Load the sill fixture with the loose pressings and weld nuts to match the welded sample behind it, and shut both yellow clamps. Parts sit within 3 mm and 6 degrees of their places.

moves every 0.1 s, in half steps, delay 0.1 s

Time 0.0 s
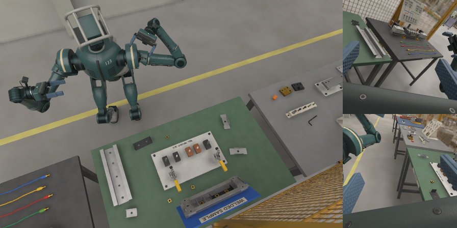C563 R362719402596507529529459414110e295785411 L457716461465508407410469531110e520769493

hold
R500496500 L500496500
R500488500e500488500 L500488500e500488500
R500476500e500474500 L500476500e500474497
R500464500e500464500 L500464500e500464500
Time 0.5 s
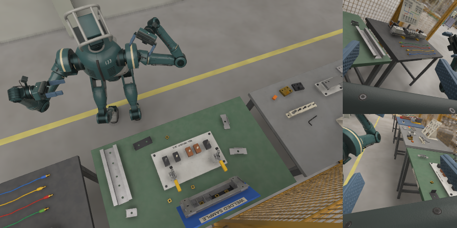C563 R362717402596507529529459414110e295783411 L457714461465508407410469531110e520768494

R500454500e500454497 L500454500e501456507
R500452500e500454497 L500454500e501456507
R500458500e502460499 L500458500e500460503
R500462500e500462500 L500460500e500462500
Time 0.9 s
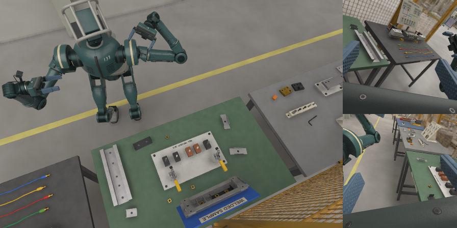C563 R362707402596507529529459414110e295774411 L457704461465508407410469531110e520759494

R500462500e500462500 L500460500e500460500
R500462500e500462500 L500462500e499462498
R500462500e500462500 L500462500e500462497
R500464500e500464500 L500464500e499464498
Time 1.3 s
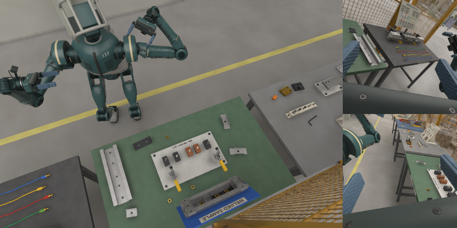C563 R362698402596507529529459414110e296766411 L457696461465508407410469531110e520750495

R500462500e500462500 L500462500e500464500
R500460500e500462500 L500462500e500462500
R500462500e500462500 L500462500e500462500
R500464500e498464501 L500464500e500464500
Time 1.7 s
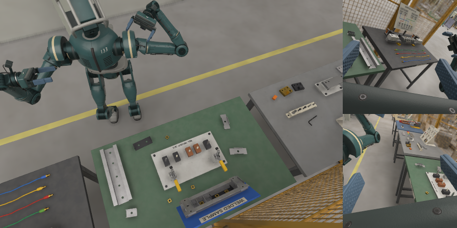C563 R362690402596507529529459414110e296757411 L457687461465508407410469531110e520742494

R500464500e498464501 L500464500e499464498
R500462500e500462500 L500462500e499462498
R500464500e501464502 L500462500e500462497
R500470500e498470504 L500470500e498468491
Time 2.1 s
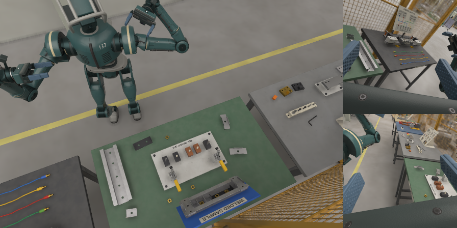C563 R362682402596507529529459414110e296749411 L457679461465508407410469531110e520733494

R500480500e498480504 L500482500e499478490
hold
hold
L500498500
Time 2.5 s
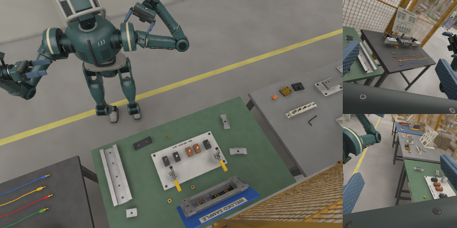C563 R362678402596507529529459414110e295744411 L457676461465508407410469531110e520729493

hold
hold
B501501501
B505504507
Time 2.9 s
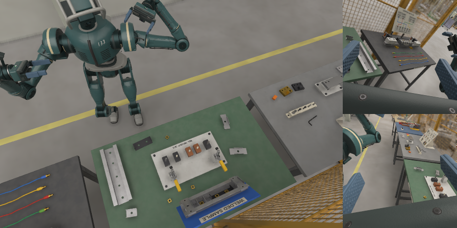C563 R362678402596507529529459414110e295744411 L457675461465508407410469531110e520729493

B511510517
B518517528
B525523537
B530527545
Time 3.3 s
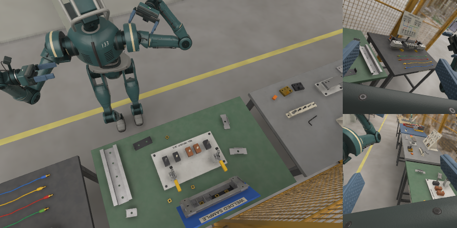C563 R374678396594507535534458416110e304744403 L465675461471508405408469525110e525728496

B534531552
B536535556
B538537559
B539537561
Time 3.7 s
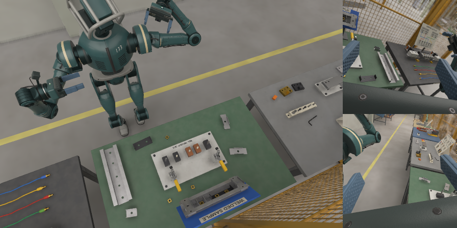C563 R407678383587507549547459422110e335744380 L486675462487508401405469510110e539728505

B538536559
R498500501 B535534555
B532532551
B529527545
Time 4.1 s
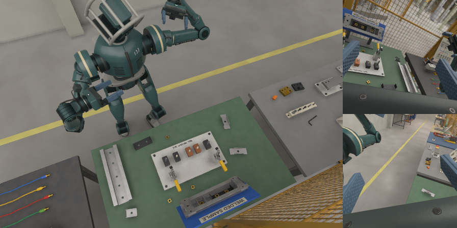C563 R445678376577507564560459432110e375744360 L509675467504508400405469494110e554728519

B524521536
B517516527
B510510516
hold
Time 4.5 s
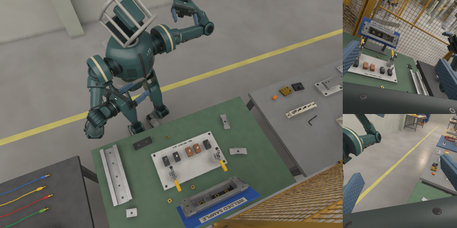C563 R468678374570507571567459438110e403744351 L522676472514508401406469484110e561729530

hold
R495504497 B500500500
R494518490498508504500
R493536480496516508500
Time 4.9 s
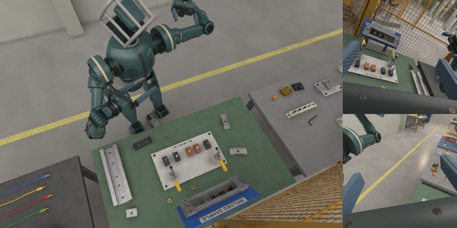C563 R468679374570507571567459438110e405744350 L522675472515508401406469484110e562729531

R485548470496524511500
R482554466495528512500
R482558466494532515500
R482558466496532517500
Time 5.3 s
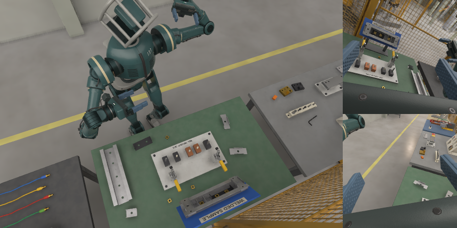C563 R465690368581516556558462428110e394749352 L522675472515508401406469484110e562729531

R480560464497532515500
R479560463497532515500
R479560463499534517500
R479560463500534518500
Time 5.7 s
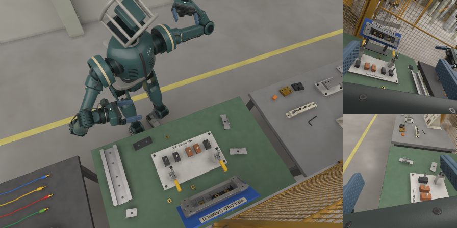C563 R461703360590527534542466416110e379752358 L522675472515508401406469484110e562729531

R479558463500532516500
R477558464501532517500
R477560464501532517500
R475560464503534516500
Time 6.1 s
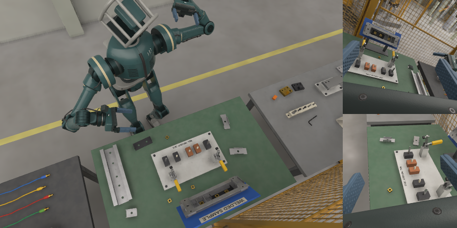C563 R457716352591539512524471407110e366755365 L522675472515508401406469484110e562729531

R475560464504534517500e473516530
R475558464504532517500
R475558464506532516500
R472558464507534515500
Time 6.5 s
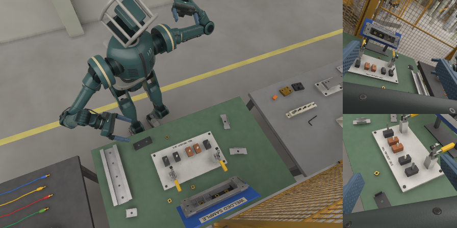C563 R451729344586549491504475403110e360758372 L522675472515508401406469484110e562728531

R472558464507534515500
R472560464509534516500
R472558466510532515500
R472558466510532512500
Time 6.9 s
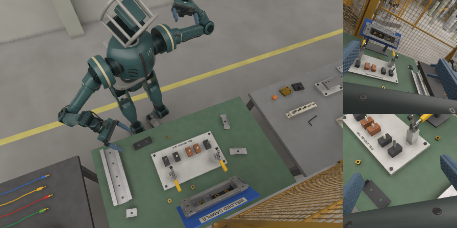C563 R445742336576560473481480404110e356760378 L522675472515508401406469484110e562728531

R472558466510534512500
R469558466512534514500
R470556468510532512500
R470556468512532511500
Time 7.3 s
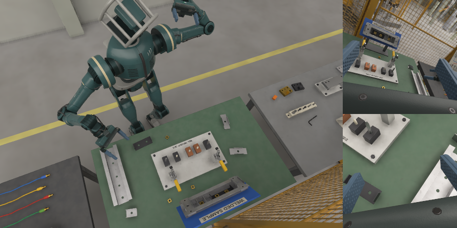C563 R439754328562568461460485410110e353761381 L522675472515508401406469484110e562728531

R470558468513534510500
R470556468513534510500
R471556469513532510500
R471554469515532508500
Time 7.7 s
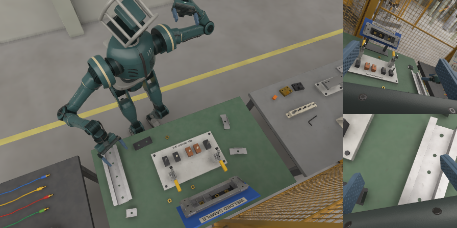C563 R433767321546577455439490421110e353762383 L522675472515508401406469484110e562728531

R470556471515532508500
R470556471515534506500
R471556472515534506500
R474558472517532504500
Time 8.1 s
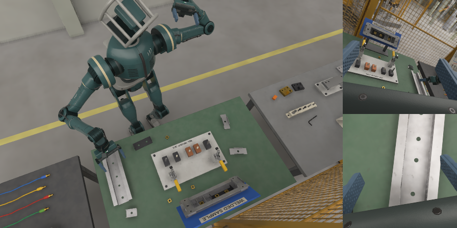C563 R426779314530584455422495438110e354763382 L522675472515508401406469484110e562728531

R477558475515532503500e523520493
R479558478515530503500
R486550483513524502500
R492540488507518502500
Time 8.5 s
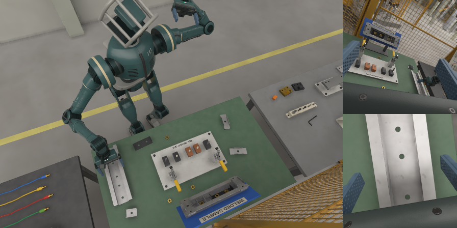C563 R421792308518590459409499458110e359766380 L522675472515508401406469484110e562729531

R498524494
R499508498500502500500
hold
hold
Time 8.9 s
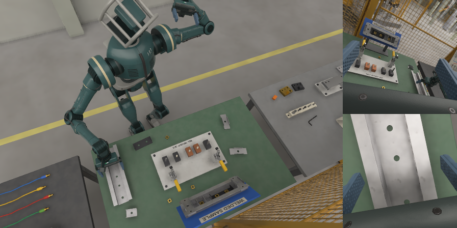C563 R420796307515590460407500463110e360768380 L522675472515508401406469484110e562729531

R509506495502498499500
R516514491502496499500
R512524492
R506528495
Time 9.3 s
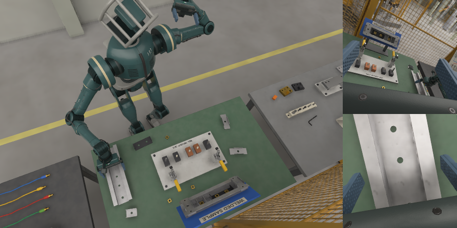C563 R422798306517591461408500462110e362768379 L522675472515508401406469484110e562729531

R502530496
R503526495
R502516496
hold
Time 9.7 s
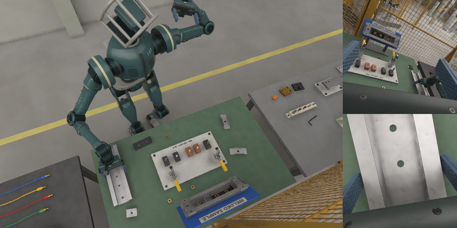C563 R423804305517591461408500462110e363770380 L522675472515508401406469484110e562729531

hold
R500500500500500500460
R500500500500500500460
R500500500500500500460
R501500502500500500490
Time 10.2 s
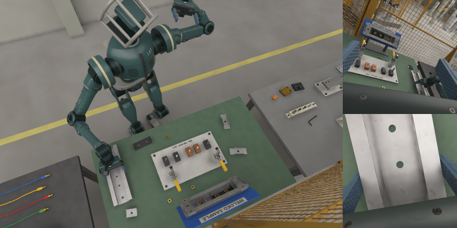C563 R423804305517591461408500462104e363770380 L522675472515508401406469484110e562729531

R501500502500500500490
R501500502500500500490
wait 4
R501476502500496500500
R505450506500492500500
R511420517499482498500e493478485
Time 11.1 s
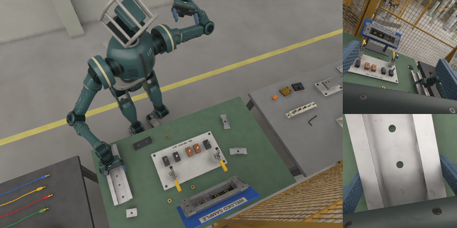C563 R423802305517591462408500460104e363770380 L522675472515508401406469483110e562729531

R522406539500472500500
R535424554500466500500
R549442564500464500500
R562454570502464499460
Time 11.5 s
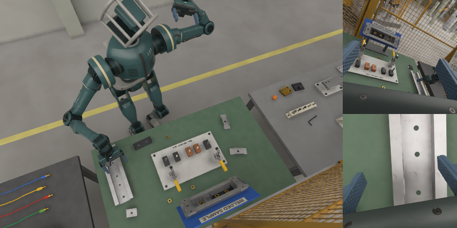C563 R429785315525591466419500441098e361764377 L522675472515508401406469484110e562728531

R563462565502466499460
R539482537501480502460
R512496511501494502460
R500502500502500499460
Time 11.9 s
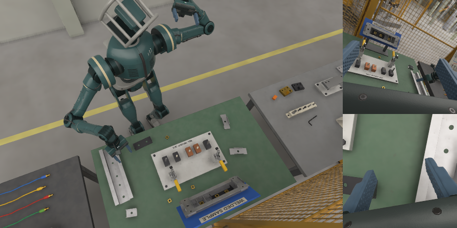C563 R439778325530591471432499427066e363763373 L522675472515508401406469484110e562729531

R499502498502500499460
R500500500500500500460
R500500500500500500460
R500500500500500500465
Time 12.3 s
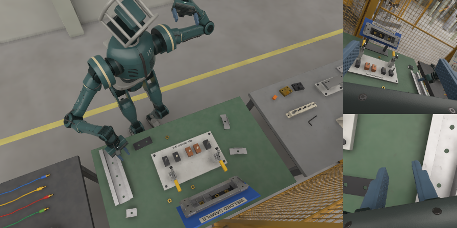C563 R439778325531591471432500427030e363763373 L522675472515508401406469484110e562728531

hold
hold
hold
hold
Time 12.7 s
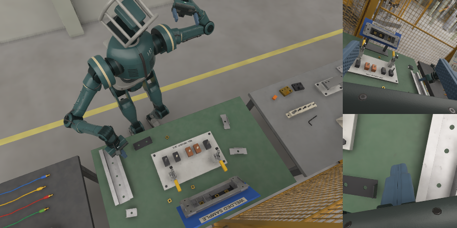C563 R439778325531591471432500427000e363763373 L522675472515508401406469484110e562728531

R487512488500508500500
R472522474500516500540
R459534458500524500540
R450542450500532500540
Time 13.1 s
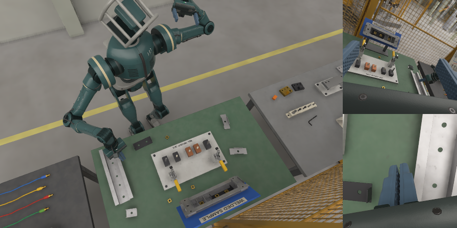C563 R435781321528591469426500433008e362763374 L522675472515508401406469484110e562729531

R445544447500536500540
R448542447498534501540
R461538460498528501540
R477532475500520500540
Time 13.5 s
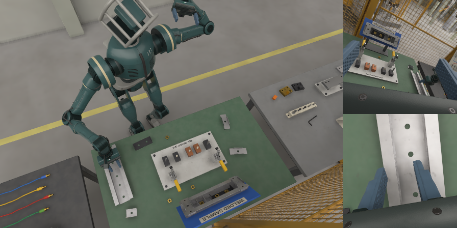C563 R424791310520591463412500453044e360764377 L522675472515508401406469484110e562729531

R490520488500510500540e506514508
R496508495498504501540
R500500500498500501540
R501498502500500500535
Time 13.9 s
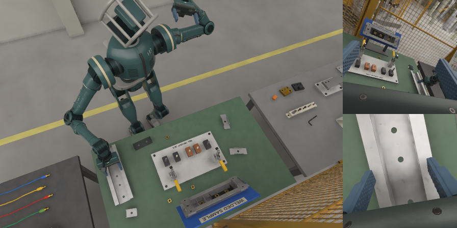C563 R422794307517591461409500460080e361767379 L522675472515508401406469484110e562728531

hold
hold
hold
hold
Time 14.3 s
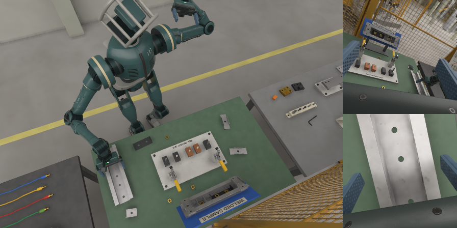C563 R422794307517591461409500460110e361767379 L522675472515508401406469484110e562729531

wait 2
R500510497500498500500
R500520494500496500500
R502524496
R502524496
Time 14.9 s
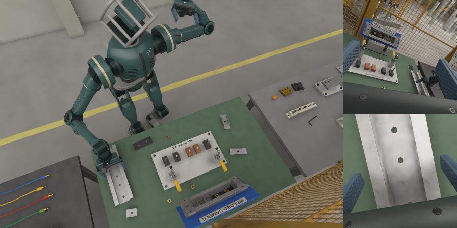C563 R422797307518591462409500458110e361767379 L522675472515508401406469484110e562729531

R502524496
R502524496
R502524496
R503522497
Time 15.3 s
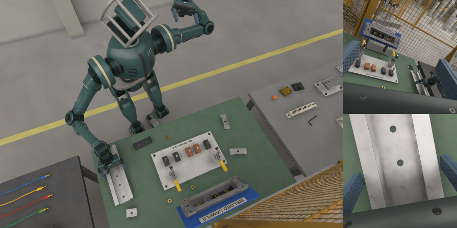C563 R423802306518591462409500458110e362768380 L522675472515508401406469484110e562728531

R502514499
hold
hold
R500500500500500500460
R500500500500500500460
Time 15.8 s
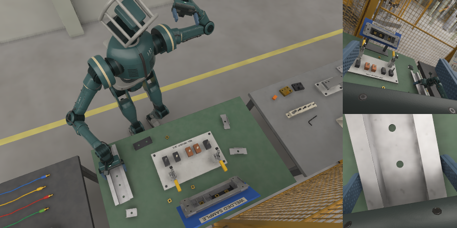C563 R423804305518591462409500458110e362769380 L522675472515508401406469484110e562728531

R500500500500500500460
R500500500500500500490
R500500500500500500490
R500500500500500500490
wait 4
R501476502500496500500
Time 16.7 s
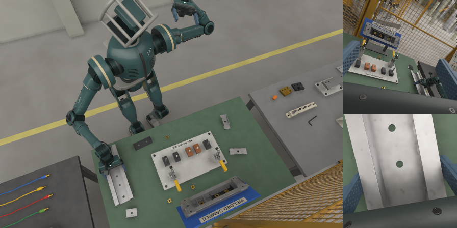C563 R423804305518591462409500458104e362769380 L522675472515508401406469484110e562728531

R504450505500492500500
R514420514497482500500
R526402531497472500500
R540408547499466498500e497478481
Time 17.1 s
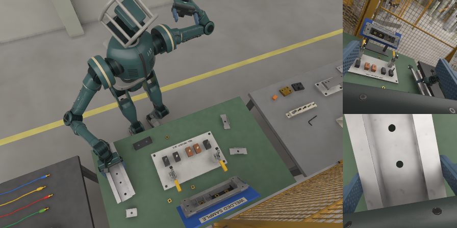C563 R425794308521591464414500449104e361766378 L522675472515508401406469483110e562728531

R555424558499464498500
R567444567499464498500
R575454567499466498500
R582464566500466497500
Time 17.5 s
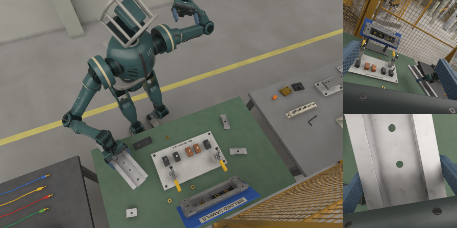C563 R437780321530591471431499428104e362762374 L522675472515508401406469483110e562728531

R587470563500464497500e556516473
R592478559499464498500e570520475
R593482555499466498500
R597484549500464497500
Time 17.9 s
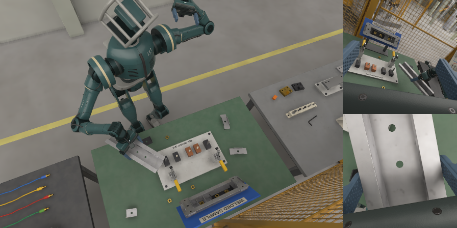C563 R456776335536591480452499412104e374765368 L522675472515508401406469483110e562728531

R601486545502464499500e579498470
R600488538500466500500e576488469
R602490531499466498500
R603492523500466497500
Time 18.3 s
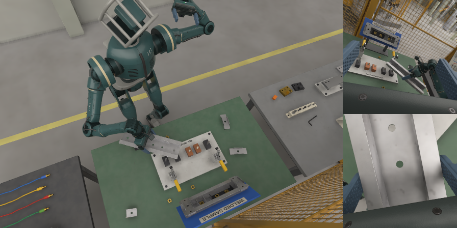C563 R478774344539591491477500403104e391764361 L522675472515508401406469483110e562728531

R604494517500466497500
R606494510499464498500
R602494503500466500500
R600494494502466499500
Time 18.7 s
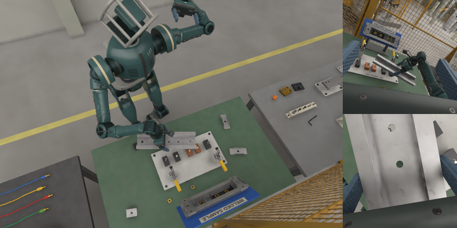C563 R500774346540592502504500400104e412761359 L522675472515508401406469483110e562728531

R599494487500466497500e596466508
R594496478500468497500
R589498475502470499500
R570504472500478500500
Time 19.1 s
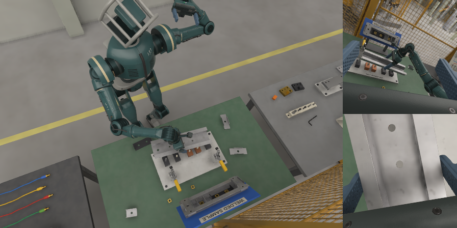C563 R521774342538591513530501405104e433753360 L522675472515508401406469483110e562728531

R550510476499488498500
R525508484499496498500
R508498494
hold
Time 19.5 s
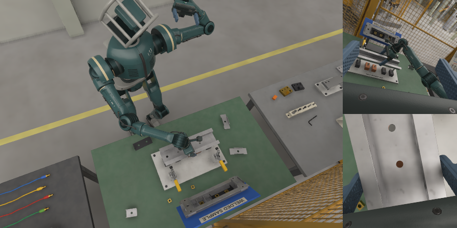C563 R531777338537592516538500408104e446744363 L523676472515508401406469483110e562728531

hold
hold
R495496497500500497500
R492498494
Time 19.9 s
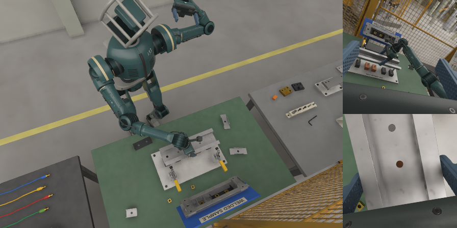C563 R531777338538591516538500407104e446743363 L523675472515508401406469483110e562728531

R489498493500502497500
R492496496499502496500
R495500497
R497504497
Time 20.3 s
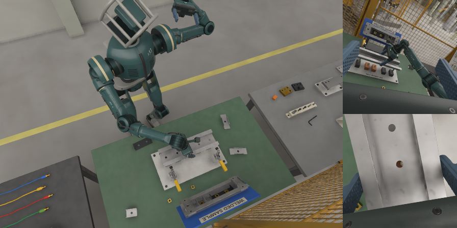C563 R529777337540590515537499407104e443746362 L522675472515508401406469484110e562729531

R502506499
R502506499
R500506500
R498504501
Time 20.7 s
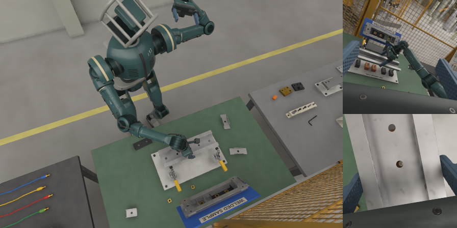C563 R529780336540590515537499407104e443746363 L523675472515508401406469484110e562729531

R498504501
R499504498
R499506498
R498506501
